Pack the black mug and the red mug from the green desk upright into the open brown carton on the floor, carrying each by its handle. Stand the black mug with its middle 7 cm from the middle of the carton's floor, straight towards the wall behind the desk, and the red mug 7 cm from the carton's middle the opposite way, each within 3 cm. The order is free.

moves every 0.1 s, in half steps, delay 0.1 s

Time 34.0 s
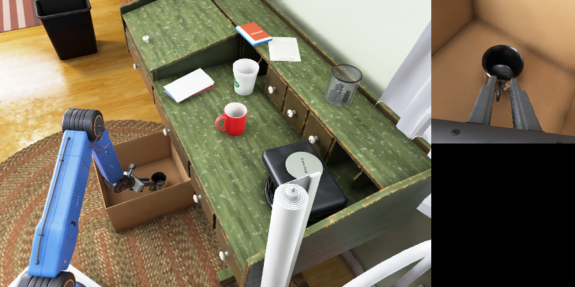C549 R411896526543574552577500436024

R515392479
R518392476
R521394473
R526398467
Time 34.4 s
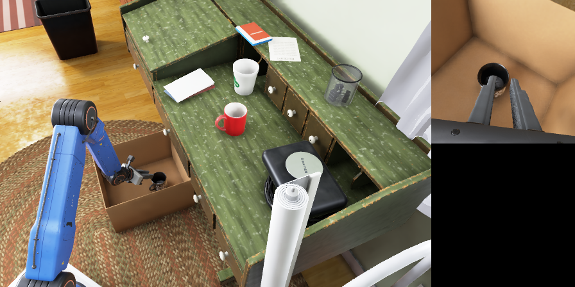C549 R415869520543573553577500436024

R528400462500500500526
R531402457
R531406451
R534408446
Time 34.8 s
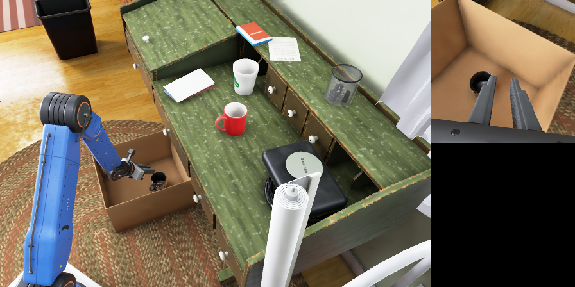C549 R422848510543573553577501437049

R535412444502500501500
R537414441
R536416439
R536416437501500502500
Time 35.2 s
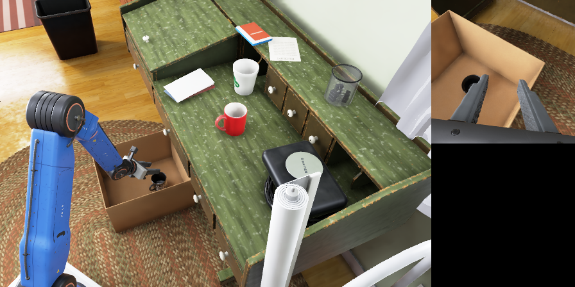C549 R429832499542573554578502437050

R535416435
R535416435502498501500
R532416438505498503500
R530414439503498503500
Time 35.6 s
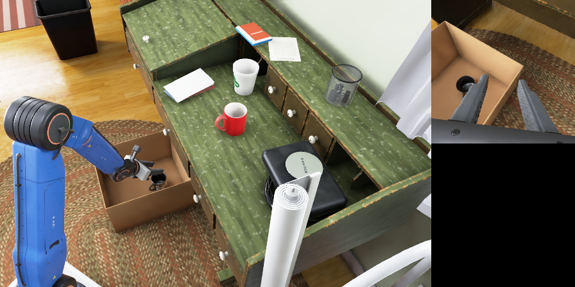C549 R437811484539573557578506438050

R528412440503498503500
R525410443503498503500
R523408445503498503500
R520404448502498501500
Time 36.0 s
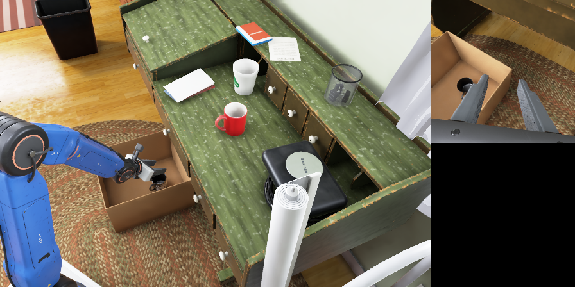C549 R442793474536572559579509440050

R519402451
R514402454500498500500
R512400457
R513398461
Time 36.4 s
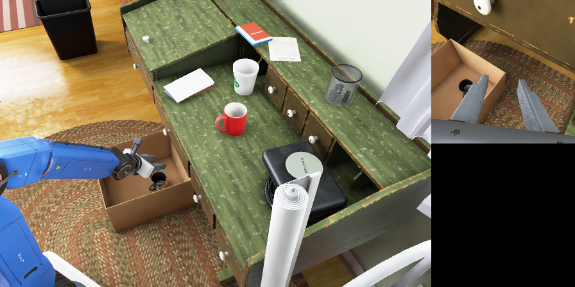C549 R444771464535572560580510441050

R514398463498504499500
R515396466497506497500
R520392469494508495500
R526392476495512497500
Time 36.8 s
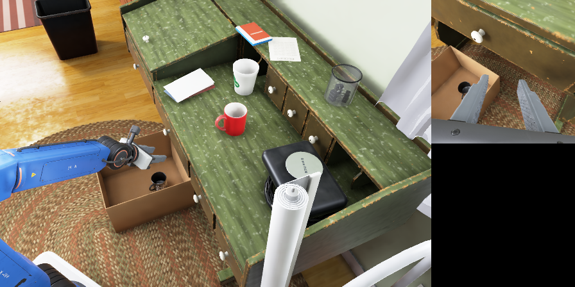C549 R448746456539573556578507437050

R535396483495516497500
R551404489495520497500
R566414497496524499500
R579430506494526502500
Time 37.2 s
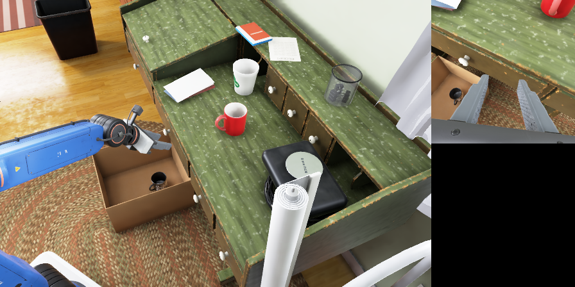C549 R459728454546574548569504428050

R587446514492528502500
R587466520494528502500
R580480524494526502500
R566488526495522504500
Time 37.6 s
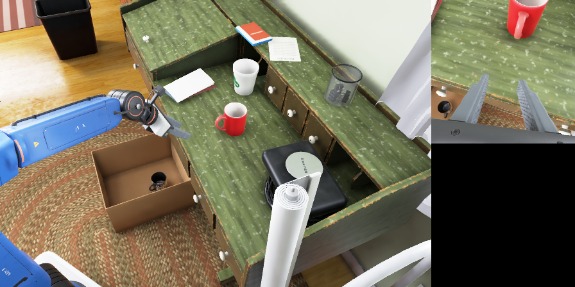C549 R479719459552579533551502414050

R554492526497520503500
R542494521497516503500
R534496517496512501500
R522498512498510501500
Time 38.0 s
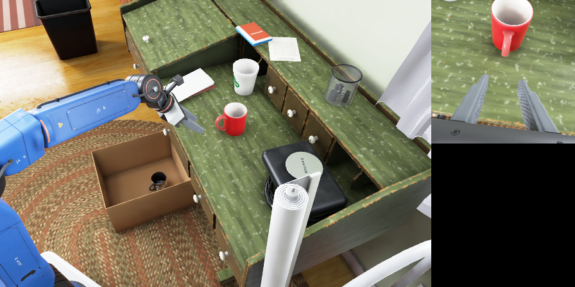C549 R488718463554581525541501409050

R512498507500506500500
R505498503500504500500
hold
hold
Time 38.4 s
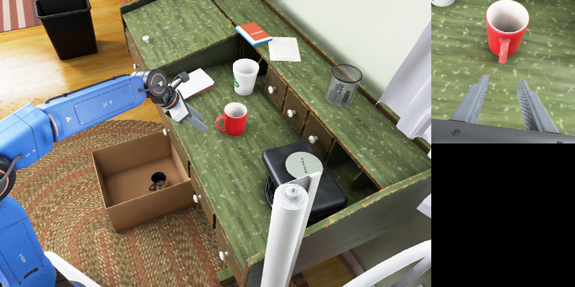C549 R489717464554581523539501408050

hold
hold
hold
R496500499
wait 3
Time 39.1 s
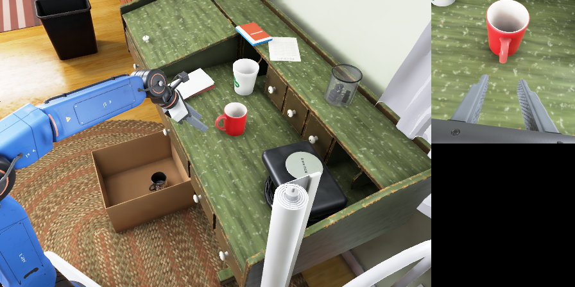C549 R489717464554581523539501408050

R500502500498500501490
R502504501497500505500
R506508505497500509500
R508510506495500512500
R513514509492498515500
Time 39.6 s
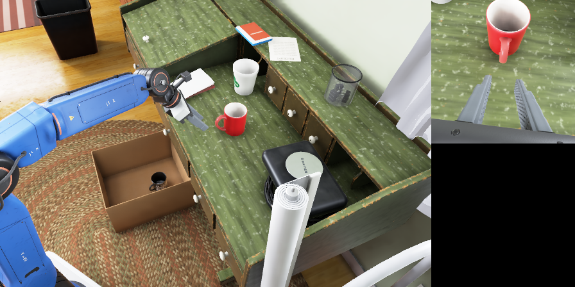C549 R490719465550584522539500408040

R515514510491498519500
R519518513492498521500
R519518513492500521500
R520518511491500519500
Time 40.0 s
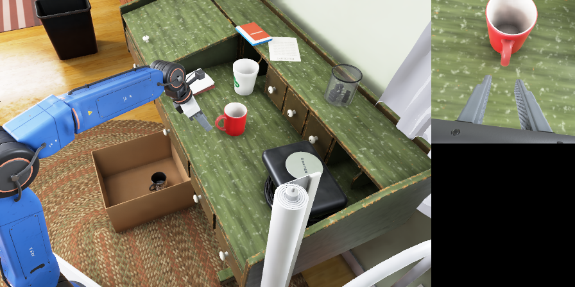C549 R494722467537591517540500408040

R522520512491500519500
R524520512494500516500
R522520512495500512500
R517514509495500510500
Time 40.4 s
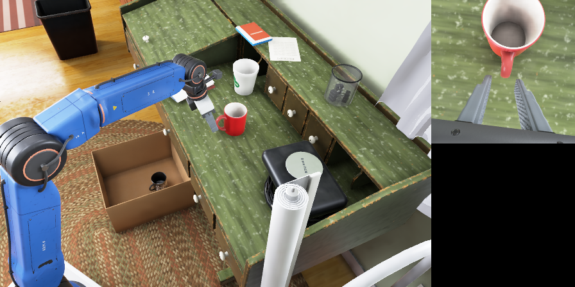C549 R500727470523597511540501408040

R516512506496500507500
R511508503497500505500
R505504503
hold
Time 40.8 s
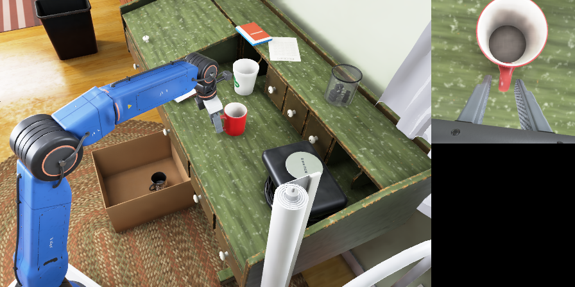C549 R503729471519598509540500408040

R498500501500500500500
R498498499500500500460
R498500499
hold
hold
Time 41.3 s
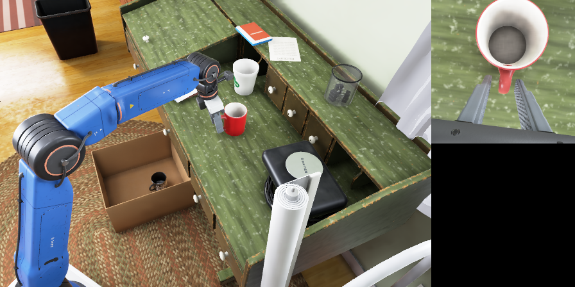C549 R503729471519598508540500408028

hold
hold
hold
R498494501
R498486501
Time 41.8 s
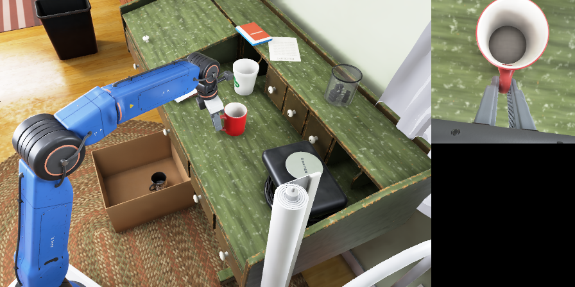C549 R503729471518598508540500408015

R496474499
R491462498
R481452499501496498500
R471450500501494498500
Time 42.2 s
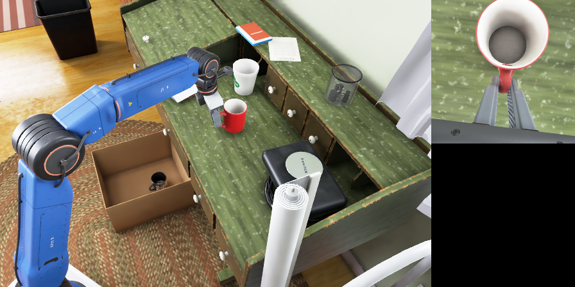C549 R501722471518598508541500409015

R463460501501492498500
R460474499501492498500
R462484499501492498500
R468490499
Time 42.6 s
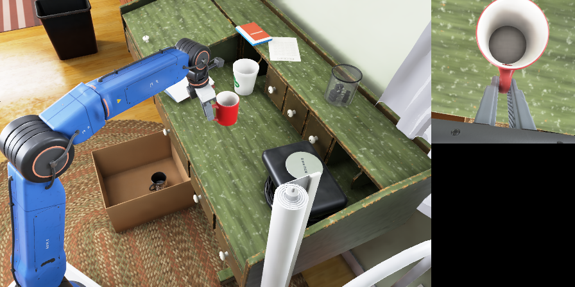C549 R493716471518598510547500412015

R477492500500496500500
R485494500
hold
R496498499501500498500
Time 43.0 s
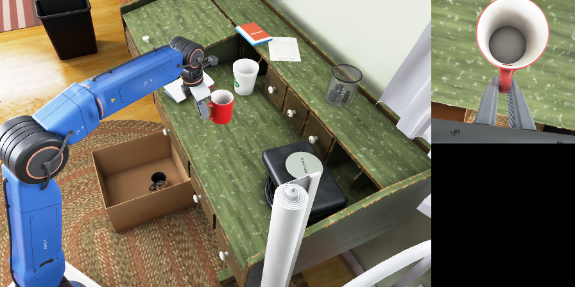C549 R490715472518598510548500412015

hold
hold
R491498497501498498500
R482498495
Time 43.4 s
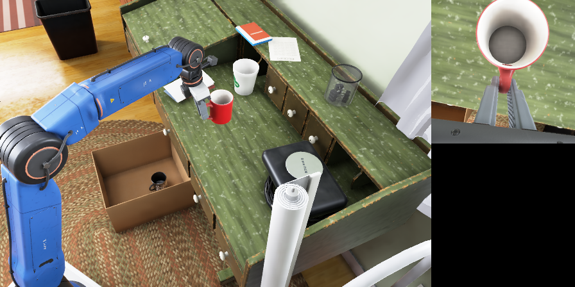C549 R490715471518598510548500412015

R468496491501496498500
R453494489501492498500
R435492484499490498500
R423494481500490500500
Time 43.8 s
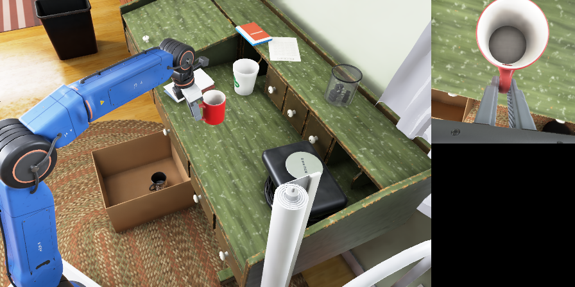C549 R478715469518598511554500416015

R410496477500488500500
R399496476500486500500
R392496474502484499500
R390496474502482499500
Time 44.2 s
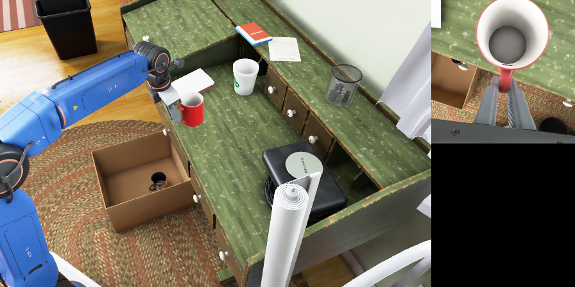C549 R460715464517598513561500421015

R389500477502482499500
R390510480502482499500
R394526488502480499500
R399542497500480500500
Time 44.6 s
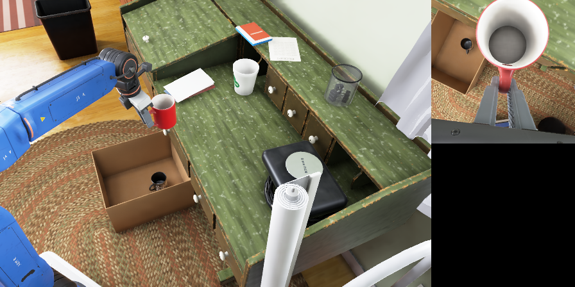C549 R434718460515598516573500432015

R411560510500482500500
R427574520500482500500
R442588530501484502500
R456594536501486502500
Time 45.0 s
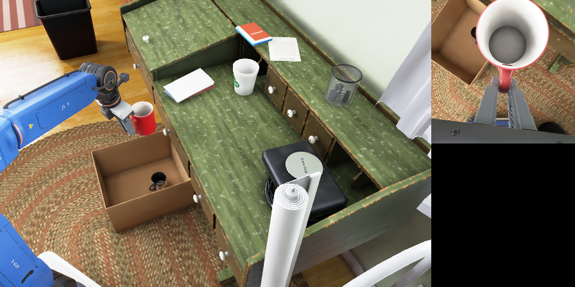C549 R419735465512598516581500442015

R466596539502488499500
R471598542502490499500
R471600542502490499500
R473600541502490499500
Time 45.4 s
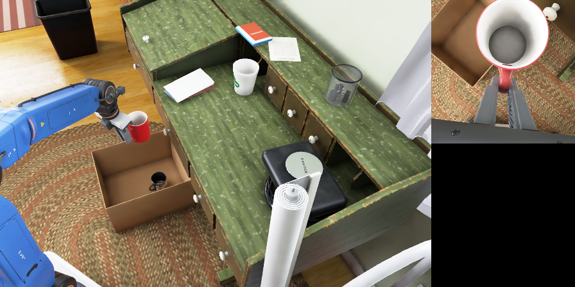C549 R413754472511598517585500448015

R473598541504490499500
R473598541502488499500
R473600541502488499500
R473600541502488499500
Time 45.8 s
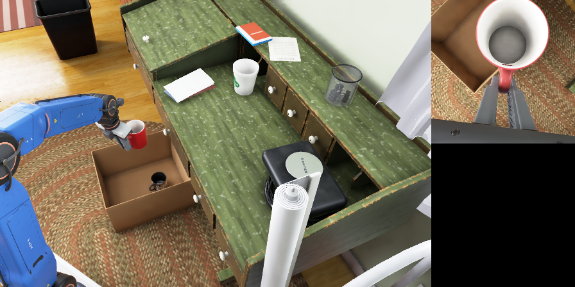C549 R407778482509598518590500456015

R472598540502488499500
R472600540502488499500
R472600540502488499500
R472600540502486499500
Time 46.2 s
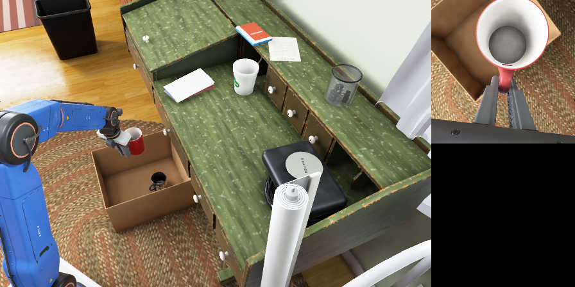C549 R401800491508598519594499465015

R472598540502484499500
R472598538502486501500
R472600538502486501500
R472600538502486499500
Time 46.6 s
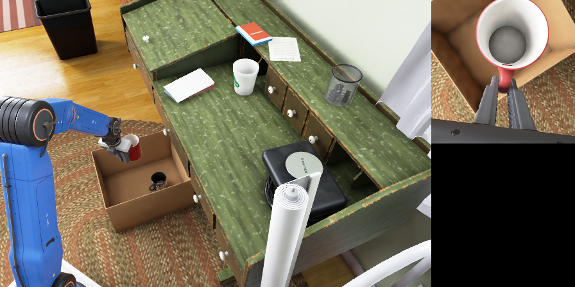C549 R395819498505598520597500475015

R471602536502486499500
R474602531504486499500
R477604528504488499500
R478604523502488501500
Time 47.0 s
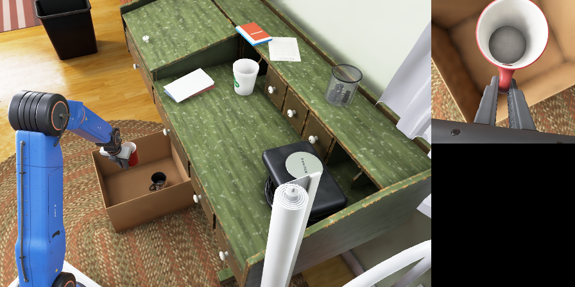C549 R389841504504598520599499485015

R480608518502490501500
R484608515502494501500
R486608510502496499500
R488608508
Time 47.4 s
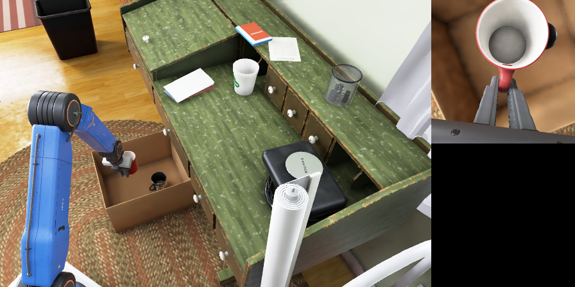C549 R385868508502598520600500491015

R488608503502502501500
R490608501502504501500
R492604500502508501500
R492598500502512499500
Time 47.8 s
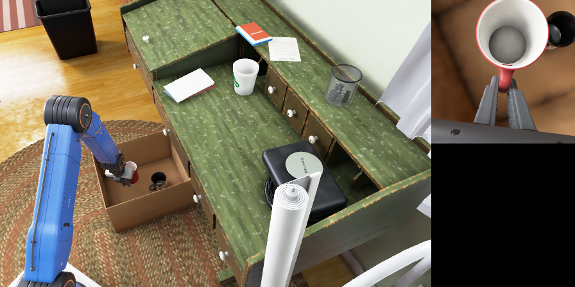C549 R383891508502598520599501486015

R494590500502514499500
R494582502502514499500
R495572504502514499500
R496564501502512499500
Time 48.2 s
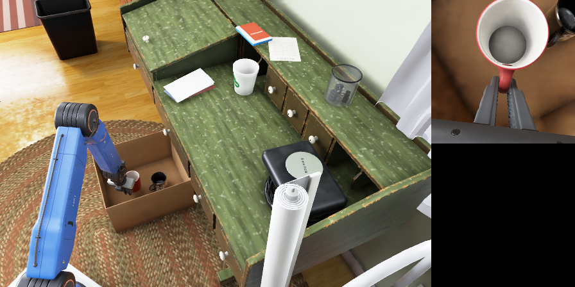C549 R382907508503598520597502477015

R496554501503508497500
R498546501501506498500
R499536502
R500528500
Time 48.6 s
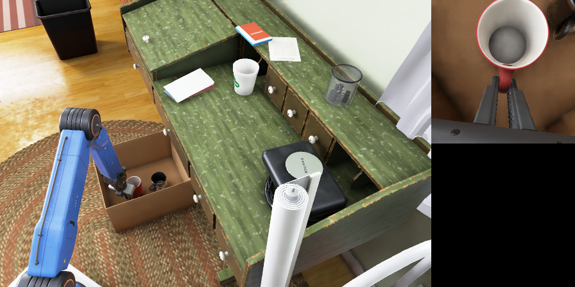C549 R382919508505598520596501472015

R500516500501500498500
R500510500
R500506500
R500504500
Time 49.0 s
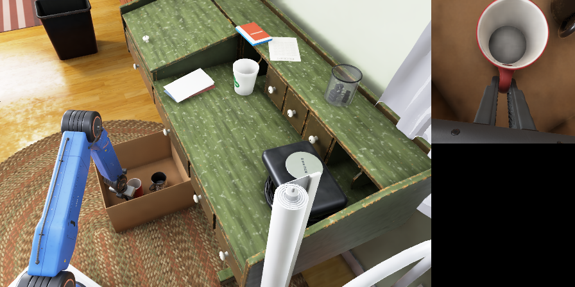C549 R382921508506598520596500472015

hold
hold
R500498500
hold
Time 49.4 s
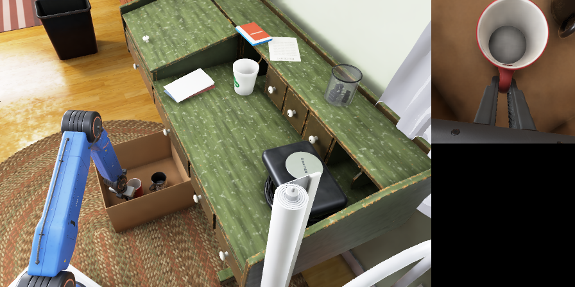C549 R382921508506598520596500472015

R500498500502500499500
hold
R500500500500500500514
hold
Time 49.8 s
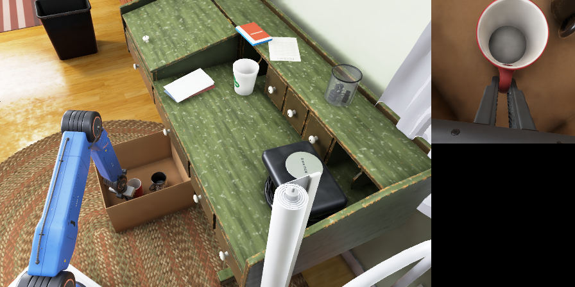C549 R381921508506598520596500472015

hold
hold
hold
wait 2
R502494499501500502500
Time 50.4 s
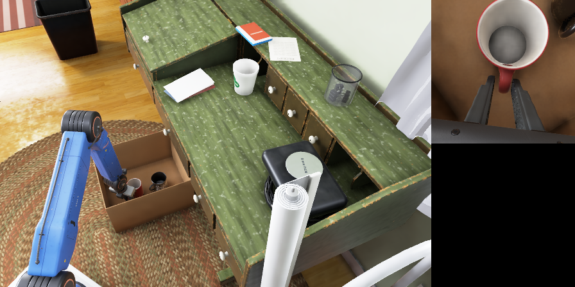C549 R381921508506598520596500472029

R502486499
R499472498501500502500
R497458497501500502500
R499442496501500504500
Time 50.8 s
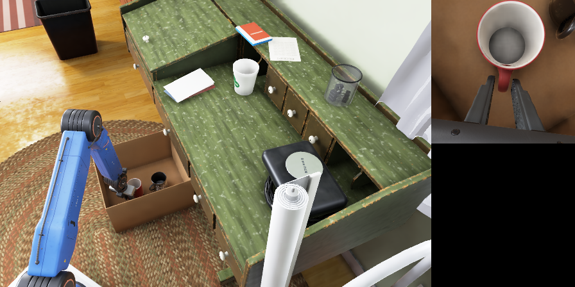C549 R381915508505598520596501472029

R499430498
R499416498501498504500
R498406499503498503500
R499400498
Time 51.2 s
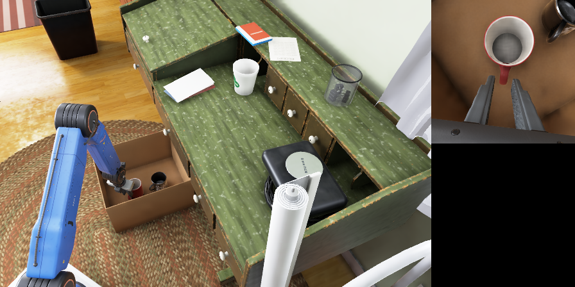C549 R381898508502598522596504473029

R499402498502500501500
R501406498502500501500
R502412499502500499500
R502422499504500499500
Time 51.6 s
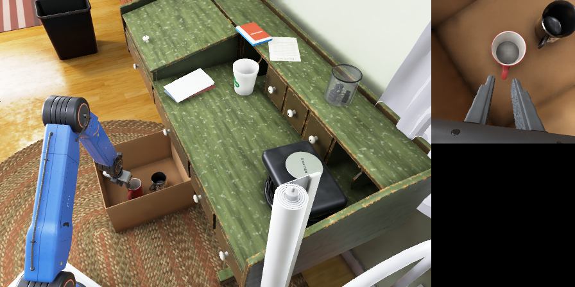C549 R381879508501597524596505473029

R500432500503500497500
R500442500501500496500
R502452501502502493500
R502462501
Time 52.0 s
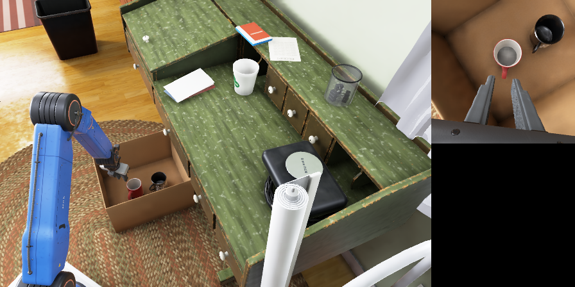C549 R382864508504597526596503473029

R500472500503502495500
R499480498503500495500
R499490498501500496500
hold
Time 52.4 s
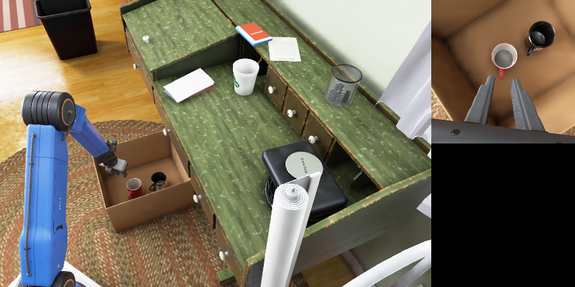C549 R382859508507596527596501473029

hold
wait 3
R501502498
hold
hold
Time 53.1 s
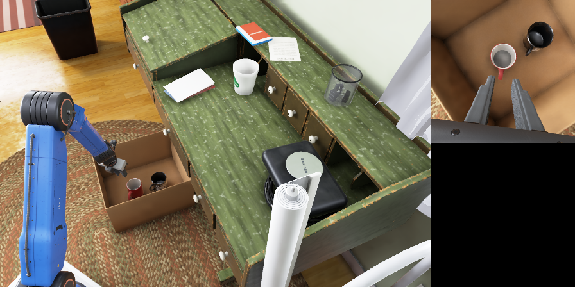C549 R382859508507596527596500472029

hold
hold
hold
hold
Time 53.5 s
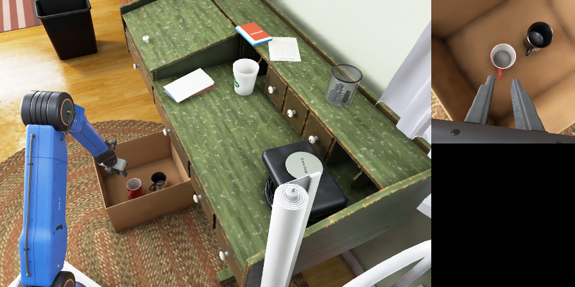C549 R382859508507596527596500472029

hold
hold
hold
hold
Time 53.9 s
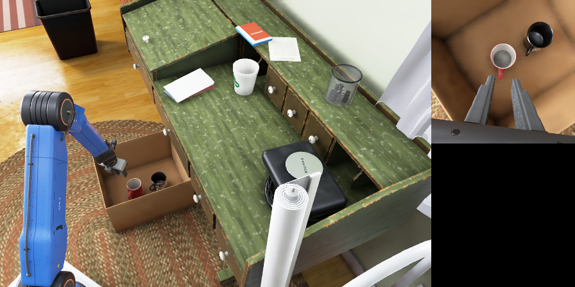C549 R382859508507596527596500472029

done
